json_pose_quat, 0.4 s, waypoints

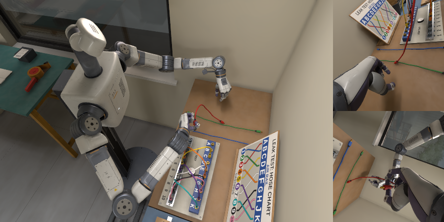R 500 1 263, 71 58 -40, -64 77 -2, 0, tips 16 35 105, 27 55 107, 7 45 62, -10 43 56, -22 42 51. L 615 286 116, -10 -4 -99, -54 84 2, 16, tips 15 -25 124, 15 -69 126, 6 -44 74, -10 -40 66, -22 -39 59. Base. Camera 527 -614 1203, -16 56 -81, 98 17 -8
{"right": {"position": [0.500, 0.001, 0.263], "rotation": [0.517, -0.289, 0.786, 0.179], "gripper": 0.000, "thumb": [0.016, 0.035, 0.105], "index": [0.027, 0.055, 0.107], "middle": [0.007, 0.045, 0.062], "ring": [-0.010, 0.043, 0.056], "little": [-0.022, 0.042, 0.051]}, "left": {"position": [0.615, 0.286, 0.116], "rotation": [0.055, 0.281, -0.958, 0.007], "gripper": 0.016, "thumb": [0.015, -0.025, 0.124], "index": [0.015, -0.069, 0.126], "middle": [0.006, -0.044, 0.074], "ring": [-0.010, -0.040, 0.066], "little": [-0.022, -0.039, 0.059]}, "base": [0.000, 0.000, 0.000]}

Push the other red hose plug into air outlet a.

{"right": {"position": [0.500, -0.001, 0.260], "rotation": [0.523, -0.294, 0.779, 0.183], "thumb": [0.021, 0.046, 0.100], "index": [0.021, 0.044, 0.099], "ring": [-0.011, 0.042, 0.055], "little": [-0.021, 0.042, 0.050]}, "left": {"position": [0.618, 0.286, 0.117], "rotation": [0.055, 0.283, -0.958, 0.005], "index": [0.016, -0.069, 0.126], "ring": [-0.010, -0.040, 0.065], "little": [-0.021, -0.039, 0.060]}}
